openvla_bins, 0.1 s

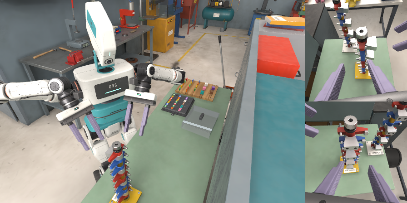R -237 165 727, 44 88 17, -64 45 -63, 60. L -78 122 742, -19 98 -5, -95 -17 25, 56. Base. Camera 917, 0 -82 -58

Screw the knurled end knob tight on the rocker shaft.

128 128 128 128 128 128 120 128 128 129 129 126 127 112 128 128 128
